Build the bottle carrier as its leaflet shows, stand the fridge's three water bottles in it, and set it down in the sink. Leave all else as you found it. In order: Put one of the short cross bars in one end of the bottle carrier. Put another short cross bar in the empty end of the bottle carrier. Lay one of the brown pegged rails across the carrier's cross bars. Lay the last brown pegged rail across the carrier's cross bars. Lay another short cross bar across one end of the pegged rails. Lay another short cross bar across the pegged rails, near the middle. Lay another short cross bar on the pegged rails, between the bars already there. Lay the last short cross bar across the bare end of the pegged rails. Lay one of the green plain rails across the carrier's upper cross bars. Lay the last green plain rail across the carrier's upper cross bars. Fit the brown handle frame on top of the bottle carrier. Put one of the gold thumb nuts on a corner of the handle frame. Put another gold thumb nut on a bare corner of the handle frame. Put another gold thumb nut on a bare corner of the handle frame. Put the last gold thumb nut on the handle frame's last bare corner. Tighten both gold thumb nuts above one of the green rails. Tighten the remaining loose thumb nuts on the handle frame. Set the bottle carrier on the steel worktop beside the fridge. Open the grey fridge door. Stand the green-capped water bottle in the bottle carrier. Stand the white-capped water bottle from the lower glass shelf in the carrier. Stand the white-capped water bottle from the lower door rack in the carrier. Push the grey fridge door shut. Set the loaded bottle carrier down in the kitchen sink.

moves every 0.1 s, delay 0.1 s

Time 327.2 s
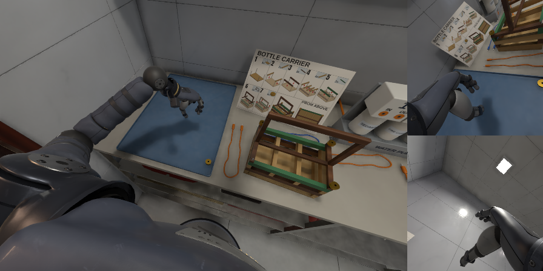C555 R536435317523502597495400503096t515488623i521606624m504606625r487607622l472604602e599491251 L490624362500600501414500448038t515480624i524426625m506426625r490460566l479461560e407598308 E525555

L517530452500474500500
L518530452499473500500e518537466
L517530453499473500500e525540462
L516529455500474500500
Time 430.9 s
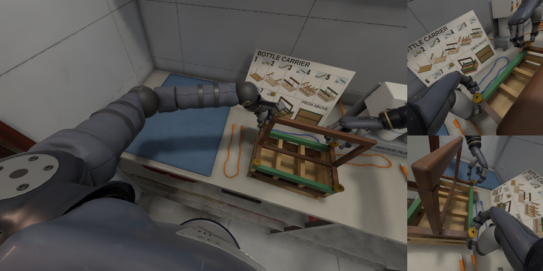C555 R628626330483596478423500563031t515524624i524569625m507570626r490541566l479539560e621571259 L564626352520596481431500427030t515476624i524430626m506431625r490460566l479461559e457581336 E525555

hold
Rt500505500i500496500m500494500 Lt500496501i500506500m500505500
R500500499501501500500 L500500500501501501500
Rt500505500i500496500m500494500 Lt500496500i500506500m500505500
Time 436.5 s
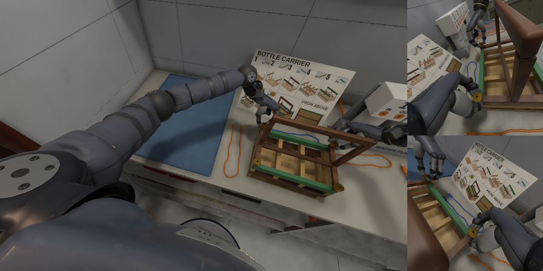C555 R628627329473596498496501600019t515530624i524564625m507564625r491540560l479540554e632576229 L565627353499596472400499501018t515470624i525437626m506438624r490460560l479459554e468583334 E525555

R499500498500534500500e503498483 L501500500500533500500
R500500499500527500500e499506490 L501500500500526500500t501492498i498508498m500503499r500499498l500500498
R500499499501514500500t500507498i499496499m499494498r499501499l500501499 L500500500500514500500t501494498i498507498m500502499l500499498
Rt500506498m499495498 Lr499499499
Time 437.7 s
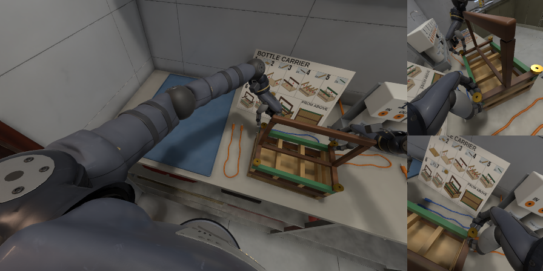C555 R628627329474596508528500596025t515526624i524566625m506566626r490541557l478541552e634576222 L565627352491596474405499532023t515474624i524435626m506435625r490459557l478458551e485577331 E525555

R500499502499466500500i500503500m500504500r500499504l501499503 L497501500500466500500t500501500i500495500m500497500r500500502l500501501
R500500503500461500500t500499500m500502500 L497500500500462499500r500501504l501503503
R499500503501458501500r500500507 L498500499500460499500i500498499m500498500l500502505e462510503
R499499503501457501500r500500505l500499505 L499500497500459499500l500501503e474521494
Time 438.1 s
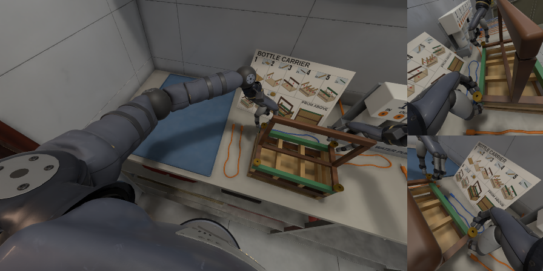C555 R628627329474596493478501597031t515524624i524569625m506570626r490540560l478540554e632577231 L564627353504596474402499482030t514476624i524430626m506432625r490460560l479461553e466582335 E525555

R499500502500459500500r500501503 L499500497499460500500r500500502l500500502e487532486
R499500501500461499500r500500502 L499499499499461500500r500501503l501500502e496529485
R499500500500470499500 L499499500500470500500r500500502
R500499500500484499500l501500501 L500498500501485500500r500500502l500500502
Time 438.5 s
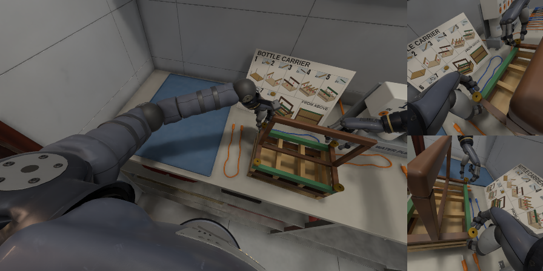C555 R627626330481596480428500569031t515524624i524569625m506570626r490540565l478539559e624575252 L564627352518596479427500432030t514476624i524430625m506431625r490461563l479461557e459592330 E525555

Rr500500501 Lr500500502l500500502
hold
L501500499500500500500r500499501
L500500500l500500501
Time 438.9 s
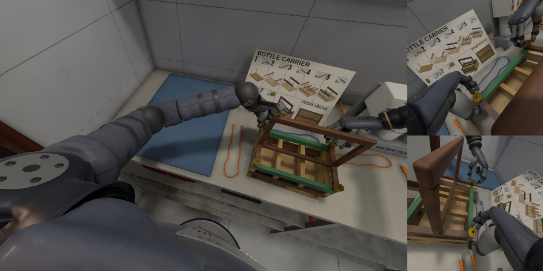C555 R628626330483596479422500563031t515524624i524569625m506570626r490540566l479539560e620573259 L564626352520596482432500427030t514476624i524430625m506431625r490460565l479461559e459594330 E525555

hold
Rt500504500i500495500m500494500 Lt501496500i500504500m500504500
R500500500500501501500 L499500500499501500500
Rt500504500i500495500m500494500 Li500504500m500504500
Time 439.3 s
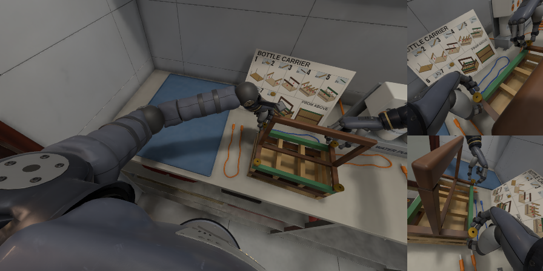C555 R628626330483596479422501563026t515526624i524567625m506566626r490540566l479539560e621573259 L564627352520596481432500427026t515474624i524432625m506433625r490459566l478461560e459594329 E525555

R499500500t500504500i500499500m500494500 L500500500t500497500i500504500m500504500
R500500500499501500500m500494500 L500500499500501500500i500504500m500504500
R500500499500502500500t500501500i500498500m500499499 L500500499500502500500t500497500i500499500m501500500
R500500499500506500500t501505499i499496499m500497498r500500499l500501499 L500500499500506500500i499501499m500501499
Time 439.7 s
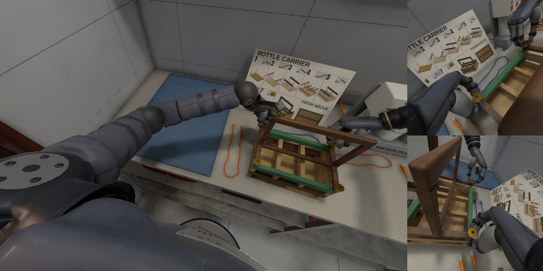C555 R627626330482596478424500564020t515528624i524565626m506562627r490540566l479539560e620573259 L564627352520596481431500428020t515471624i524435625m506436626r490459566l478461560e459594329 E525555

R501500498500514500500t501510497i499494498m500496497r500500497l501500497 L501500500500513500500t501494498i499504499m500504498r500500498l500499498
R501500498500525500500l501500497 L501500500500524500500t501491498i499506499m499506498r500500497l501500497
R501500497500536500500i500495499m500495498r500500497l501500497 L502500500500536500500t500491497l501499497
R501500497500543500500t502510497m500494498r500500497l500500497 L502500500500542499500i499506499r500500497l501499497
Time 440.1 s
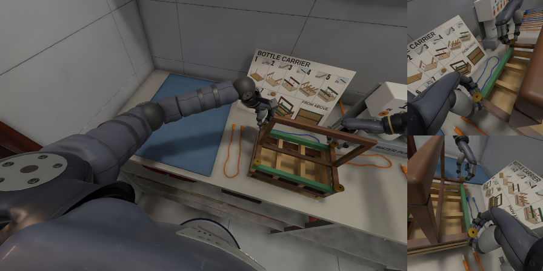C555 R628627330477596484443501582018t514530624i524563625m506562625r490540563l479539557e625576249 L564627352514596476414499448018t516469624i524435625m506437625r491459564l479461557e459592331 E525555

R501500497501544500500t503511498i499494499r500500497e517498447 L502500500500543499500r499500497e527481506
R500500497501543500500r500500497l500500498 L502500500500542499500l500500498
R499499497501539500500r500500497l500501498 L502499500500538500500t500491498r500500497l500500498
R499500498500535500500 L502500500500535500500
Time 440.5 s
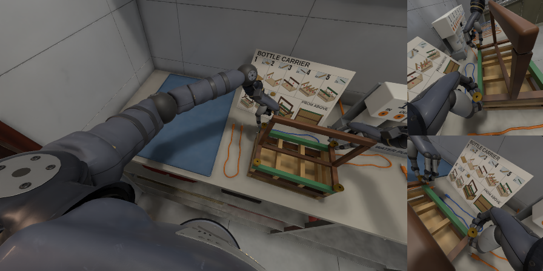C555 R628627329473596500503500600018t514530624i524563626m507562625r490540560l479539554e633577228 L565627353498596472400500507018t516470624i523436625m505437625r490460560l479460555e470584333 E525555

R498500498500533500500e499508486 L501500500500532500500r500499497l500499498
R499500499500523500500r500501498l500501499 L500500500500521499500
L500500500501509500500t499492498i500503499m501503499l500499498
Rt503509497i499495498l500501499 L499500500501502500500t499490497m501503499r500499499
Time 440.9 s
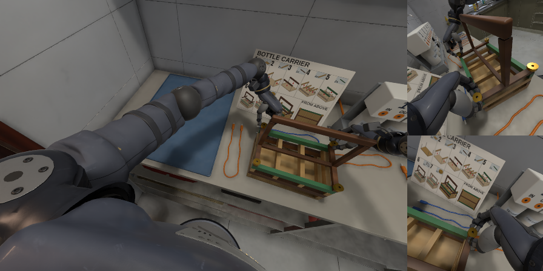C555 R627627329475596511540500592018t515530624i524563626m507561625r490541557l478540552e633578221 L565627353489596474410501543018t515470624i523436625m505438625r490459557l478459552e489576329 E525555

Rt502507498m499496499r499502499l500501499 Lt499492498
Ri499496499 Lr500499499
Rt502507498i499497499m500497499 Lt500494499
R499499500500499500500t501503500i500499500m500499500r500499500 L499500499500499500500t500497500i500501500m500501500
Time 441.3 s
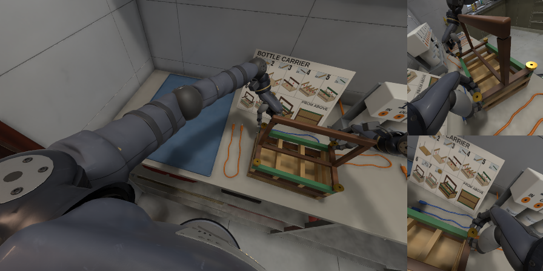C555 R628627329475596511540500592018t515529624i524563625m506561626r490542556l478542551e633578221 L565627353488596475410500543019t515470624i524436625m506437625r490458556l478458551e490576329 E525555

R499500501500497500500t500499500i501500500m501500500 L499500499500497500500t500500499i500499500m500499500r500500501
R499500501500493500500t500498500i500502500m500502500 L498500499500492500500t500501500i500498500m500498500
R499500501500487500500t500497500i500503500m500503500 L498500500500486500500t500503500i500497500m500497500
R500500501500477500500t500497500i500504500m500505500 L498500500500477500500t500503500i500496500m500496500
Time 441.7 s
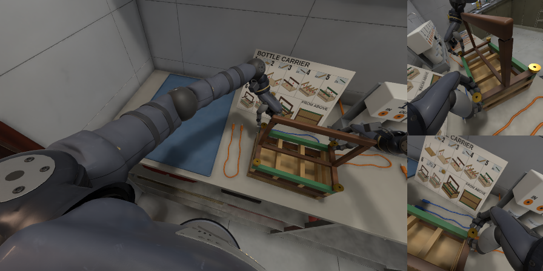C555 R627627329474596509533501594022t514527624i524565625m506563626r490541556l478542551e633578221 L565627352490596474407500536022t514472624i524435625m506435625r490458557l478458551e486578330 E525555

R500500501500468500500t500497500i500504500m500507500r501499502l500500502 L498500500500469500500e455516509
R500499502500462500500r500499506l500499504 L497500500500463500500i500498500r500501502l500501501
R500499503500457500500t501499500r500500505l501497504 L497500499499459500500t501501500m500499500r500501505l501502505e458517501
R500500503500454500500m500500499r500500503l501498505 L498500498499456499500t501501500r500501504l500501504e470529490
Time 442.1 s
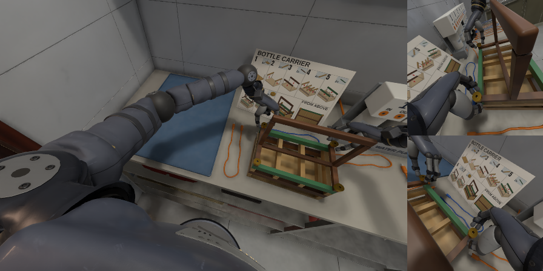C555 R628627330473596495486501599031t514524624i524569625m506570626r490540560l478541554e632579229 L564627352502596473401499490028t514474624i524431625m506431625r490459558l478459552e469584333 E525555

R499500502501456500500r500500502l500500503 L499499498500458499500l500501502e484536482
R499500501501460500500r500500502l500501503 L499499499500461500500r500500502l500500502
R499500500500466500500r500500502l500500502 L499499499500466500500
R500499500499479500500r500500502 L500499500500479500500t500501501r500500502
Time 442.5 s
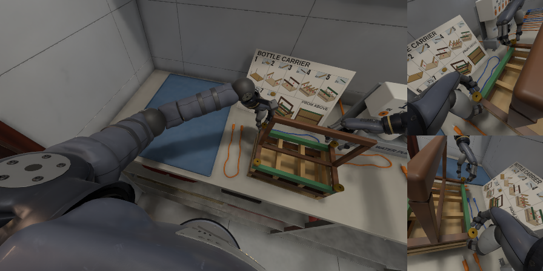C555 R627627330479596481431499573031t515524624i524569625m506569625r490540563l478540558e624577250 L564627352518596479423500436029t515475624i524431625m506431625r490459562l478460556e460596328 E525555

R500500500r500500502 Lr500500502l500500502
Rr500500502
L501499499500500500500r500500502
Ll501500501
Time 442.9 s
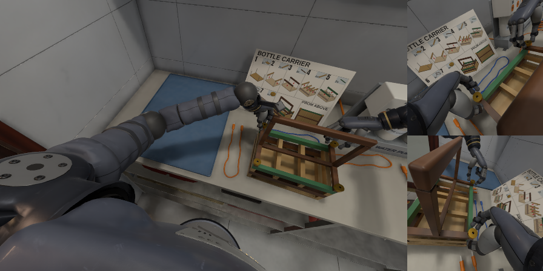C555 R627626330482596478423500564031t515524624i524569625m506569625r490540566l478539559e620574260 L564627352520596481432500427030t515476625i524431625m506431625r490459565l478460558e460598327 E525555

Lr500501501
R500500500t500505500i500495500m500496501 Lt500493500i500505500m500505500
R501500500501501499500
R501500499t500505500i500494500m500495500 L500500499500501500500t500493500i500506500m500505500l500501501
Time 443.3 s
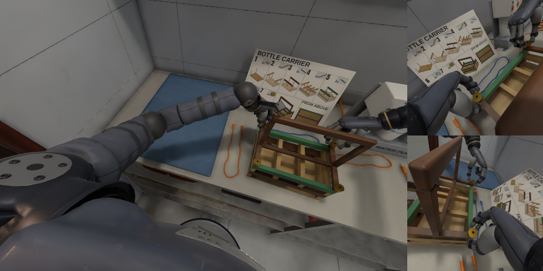C555 R627627330482596478423500564026t515526624i524567626m506567625r490540566l478539559e620574259 L564627352520596481432500427024t515473625i524433626m506433625r490460566l479460559e460598327 E525555

R501500499t500499500i500494500m500494500 Lt500499499i500506500m500505500
R500500500500501500500i499499500m500494500 L500500500500501500500t500497499i499501500m500501500
Rt500503499i499498499m500499499 L500500500500501501500t501493498i499502499m500502499r500500499l500500499
R501500499500503500500t500508498i499496498m500498498r500500498l501500499 L500500500500504501500t501488497i499504498m500504498r500500497l500500498
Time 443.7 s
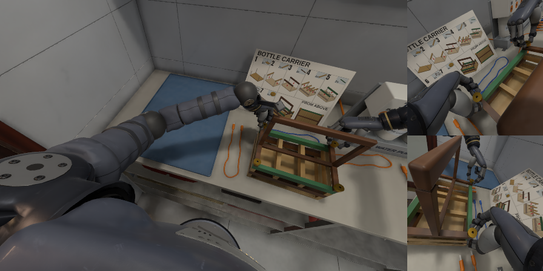C555 R628627330483596479424500565022t515526624i524564626m506562626r490540566l478539559e621574258 L564627352520596481431500428020t515471625i524436626m506436626r490460566l479461560e460598327 E525555

R501500498500511500500t501512497i499494498m500496497r500500497l501500497 L501500500500511500500t501486497i499506498m500505498l501500497
R501500498500520500500t501509498 L501500501500520500500r500500497
R502500498500533500500t501509498r500500497l501500497 L501500501500532500500r500500497l501499497
R502500498501543500500t502510498i499494498m499494498r500500497 L502500501500541500500t501491498i499504499m500503499
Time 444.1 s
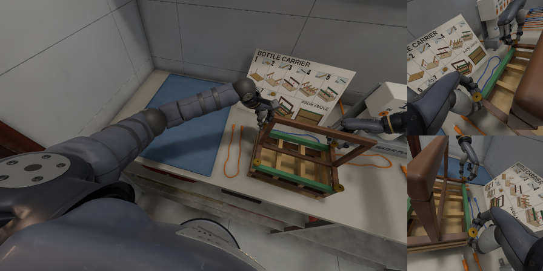C555 R628627330479596483439501579019t515529624i524563625m506563625r490540563l479539556e624577251 L564627352515596477417499444018t515469625i524436625m506436625r491460562l479461557e461596328 E525555

R502499497501546500500r500500497l500500498e518504442 L503500501500544500500i499505499r500500497l500500498
R501499497501545501500m500495498r500500497l500500498 L503500501500544499500t500489496i499506498m500504498l500500498
R500500498501541501500i499493498l500500498 L503500500500541499500t499488496i499507498r499500497l500500498
R500500498501536500500r500501497l500501498 L502500500500536499500r499499498l500499498
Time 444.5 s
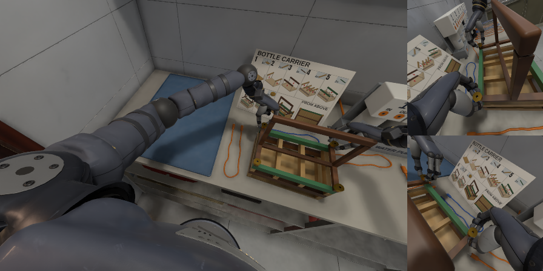C555 R628627329473596499500500600019t515529624i524563625m506563625r491540559l479539554e632579229 L565627353499596472400500504018t516470625i524436625m506437625r491460559l479461554e471588331 E525555

R499499498501533500500e499509483 L502500500500532500500
R500499499501525501500 L501500499500524500500r500499499l500499499
Rr499501499l500501499 Lr500499499l500499499
R500499500500503500500 L500500500501503500500
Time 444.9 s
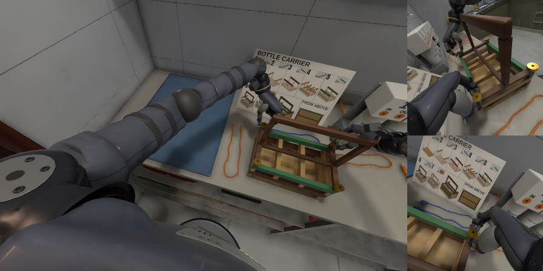C555 R627627329475596511539499592019t515529624i524563625m506563625r491541557l479540552e632581220 L565627352488596474410500543018t515470624i523436625m506437624r490459557l478459552e489578329 E525555

hold
Rr500502499l500501499 Lt500491498i500504499m500502500r500499499l500499499
R500499500i499495499m500496499r500501499 Lt500492498
Rt501505499i499497500m500498500 L499500500500499500500t500496499i500502499m500501499
R499499501500498500500t500499500i500500499m500500499r500499501l500499501 L499500499500497500500t500500499i499500500m500500499r500501501l500501501
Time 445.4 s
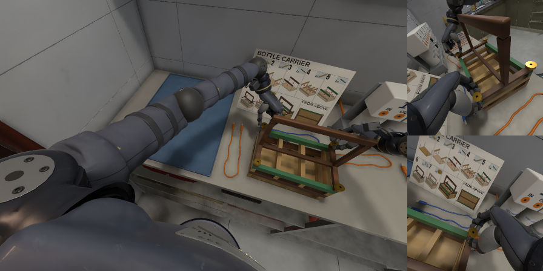C555 R628627329475596511540500592019t515529624i524563625m507563625r490543556l478542551e632581220 L565627352488596475410500543019t515470624i524436625m506436625r490458556l478458551e490577328 E525555

R500499501500493500500t500498500i500501500m500501500r500499501 L499500499500493500500t500502500i499499500m500499500
R500500501500488500500t500497500i500503500m500503500 L499500500500488500500t500502500i500497500m500497500
R500500501500479500500t500497500i500504500m500504500 L498500500500479500500t500503500i500496500m500496500
R500500501499468500500i500504500m500504500 L497500500500469500500t500503500i500496500m500496500
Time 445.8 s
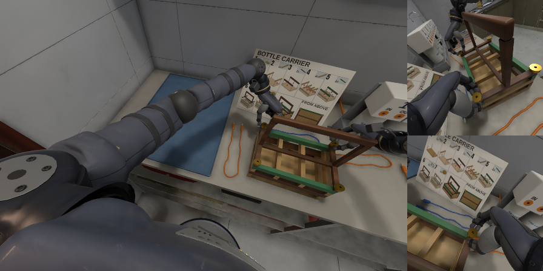C555 R628626329474596509531500595024t515526624i524564625m507564625r490542557l478541552e632581221 L565627352490596474406500534023t514472624i523434625m506435625r490459557l478459552e485580329 E525555

R500500502500461500500i500503500m500503500r500499502l501499502 L497500500500462500500t501503500i500498500m500498500r500500502l501500501
R499500503500456500500i500502500r500499504l501498503 L497500499500457500500r500502503e459526496
R499500503500453499500l501499505 L498500498500455499500r500501505l501502505e472534485
R499499502500454499500m500501500r500500506 L499499498500456499500e483532482
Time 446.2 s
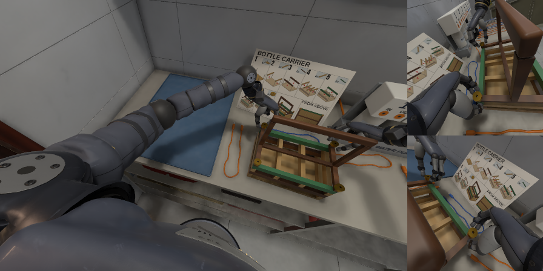C555 R628627329473596494479501598030t515524624i524569625m507569625r490541559l478540553e630582233 L564627352504596473402499483029t515475624i524431625m506431625r490460559l478459553e467591330 E525555

R499500501500458500500l500500502 L499499499500459499500m500499501l500501503
R499501501500466500500r500500504l500500502 L499499500500466500500r500500502l500500503
R499500501500480500500 L499500500499481500500r500500502l500500502
Rl500500502 L500500499r500500502
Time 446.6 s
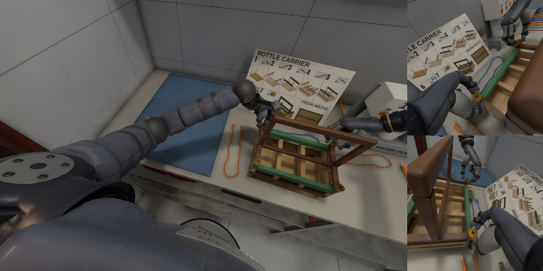C555 R627627330481596480427500568031t515524624i524569625m507570625r490540565l478539557e621576256 L564627352519596480427500431030t515476624i524431625m506430625r490460563l478461557e462601324 E525555

L501499499500499500500r500500502l500500501
hold
R501500499 Lr500499501
hold
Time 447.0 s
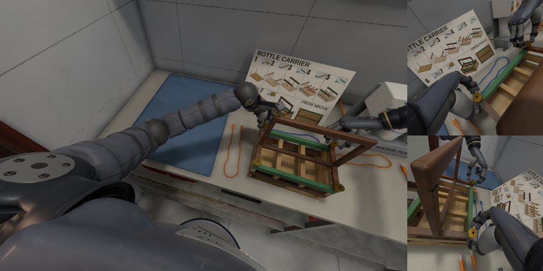C555 R627627330482596479423500564031t514524624i524569625m507570625r490540566l478539559e619575259 L564627352520596481432500427030t515476624i524431625m506430626r490460566l478461559e462602323 E525555

Rt500502500i500499500m500499500 Lt500499500i500502500m500502500
Rt501505500i500495500m500495500 Lt500495500i500505500m500506500
R500500500500501500500t500505500 L500500500500501501500
Rt500505500i500495500m500495500 Lt500496500i500505500m500506500
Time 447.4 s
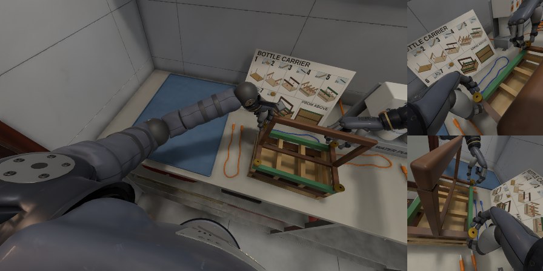C555 R628627330482596479423500564027t515526624i524567625m507568625r490540566l478539559e620575259 L564627352520596481432500427026t515474624i524433625m506433626r490460566l478461559e463602323 E525555

R500500500500501499500t500504500i500495500m500495500 L500501500500501500500t500496500i500501500m500506500
R500500500500501499500t500499500i499500500m500495500 Lt500499500i500501500m500502499
R500500499500502500500t500502500i499498500m500499500 L499500499500502500500t500495498i499503499m500502498r500500499l501500499
R501500499500508500500t501507498i499496499m499499499r500500499 L500500500500508500500t501490497i499506498m500504497r500500497l501500497
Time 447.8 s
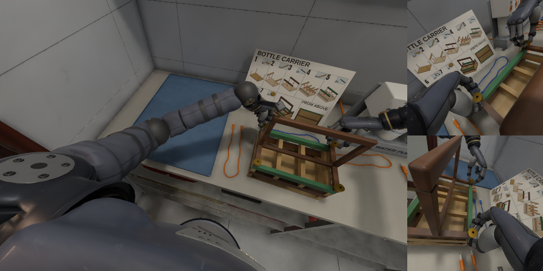C555 R628627330483596479424501565020t515528625i524564626m507563626r490540566l478539559e620575258 L565627352520596481431500428020t515471625i524435626m506437626r490460566l478461559e463602323 E525555

R501500499500515500500t501511497i499495498m499498498r500500497l501500497 L500500501500516500500t501490497i499507498m500506497
R501500498500528500500m500497498 L501500501500528500500r500500497l501500497
R501500497501541500500i499494499m500497499r500500497e522513441 L501500501500540500500r500500497
R501500497501547500500r500500497l501501498 L502500501500545500500t499490498l500500498
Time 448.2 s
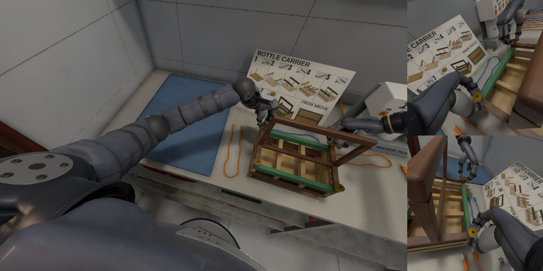C555 R628627330479596483441501581018t514530624i524564625m506562625r490540563l479539557e625579248 L564627352514596477416499446018t516470624i524436625m507437625r490460563l479461556e463599326 E525555

R500500497501546501500t502510498i499493498m500496499l501501498 L502500501500545500500r500500497l500500498
R499500498501542501500i499492497m500495498r500500497l500500498 L501500501500542500500
R499500498501537500500i499493498m500496499l500500498 L501500500500537499500r500499497l500499498
R498500499500534500500t503511497i499493498m500496499r500501497l500500498e499509481 L501500500500533500500
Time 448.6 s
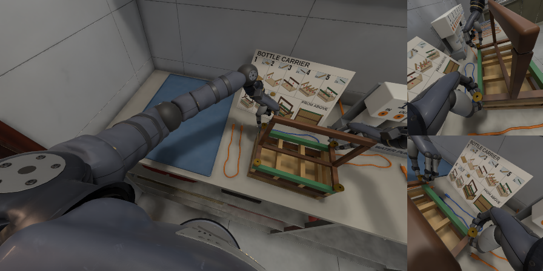C555 R628627329473596500502500600018t514531624i524563626m506562625r490540560l479540554e631581226 L565627353497596472400499507018t516469624i524435625m507437625r491460559l479461554e476589329 E525555

R498499499500528501500l500501498e494517489 L500500500500527500500
R499499500501516501500 L500500500501515500500t500491497m499506499r499499498l500499499
Ri498492498m500495498r499501498l500501499
R499499501500501500500t503508498i499494499m500497499l500501499
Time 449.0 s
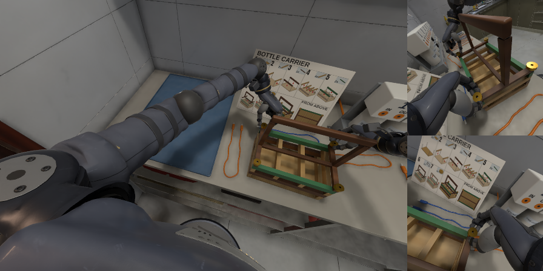C555 R627627329475596511539499592017t514530624i524563626m506562625r490541557l479541552e630585221 L565627353488596475410500543018t515470624i524436625m506437625r490459557l479460552e490578328 E525555

Rr499501499 L499500501500500500500m500505498r500498499l500499499
Ri499494498r500501500
hold
Rt502505499i499497499m500498499 L499500500500499500500t500494499i499504499m500503499
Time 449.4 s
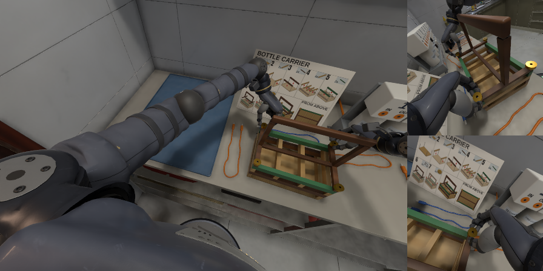C555 R628627329475596512540499592018t514530624i524563626m506562625r490542556l478542551e630585221 L565627353488596475410500544018t515470624i524436625m506437625r490457556l478458551e491578328 E525555

R499500501500498500500t500501500i500499500m500499500 L499500499500498500500t500499500i500501500m500501500r500501500
R499500501500495500500t500499500i500501500m500501500r500499500 L499500499500495500500t500501500i500499500m500499500
R500500501500489500500t500498500i500503500m500503500 L498500500500490500500t500502500i500497500m500497500
R499500501499481500500t500497500i500504500m500504500 L498501500500482500500t500503500i500496500m500496500
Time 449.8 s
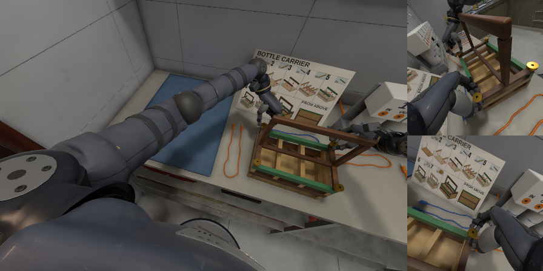C555 R628627329475596511537499593020t514528625i524564626m506562625r490542556l478542551e630585221 L565627352489596475408499540020t515471624i524435626m506437626r490457556l478458551e489580328 E525555

R500500501499471500500t500495500i500507500m500506500r500500501l500499501 L498500500500471500500t500504500i500496500m500496500
R500500502500462500500t501497500i500504500r500499502l500500503 L497500500500463500500t500503500m500496500r500501502l500501502
R501499502500456500500m500503500r500499506l500499504 L497500500500457499500r500501504l500501503
R500500502500453500500r500499504l501497504 L498500499500454499500l501502506
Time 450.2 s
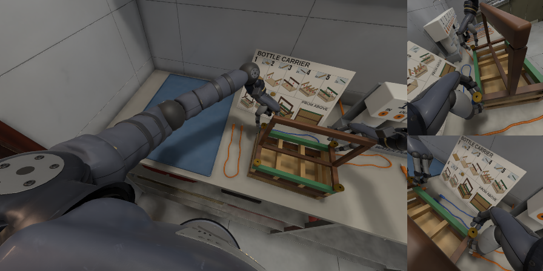C555 R628627329473596499498500600031t514524625i524570626m507568625r490541557l478541552e630584228 L564627352498596473400499503029t515475624i524431626m506432626r490458556l478458551e474590329 E525555

R499500503500454499500l501498504 L499499498500455499500r500501506l500501504
R498500502500457499500r500500502l501499504 L499499498499459499500l500500503
R499500501500463500500i499499500 L499499498499464499500r500501505l500500502
R500500500500477500500r500500502 L500499499500477500500r500500502
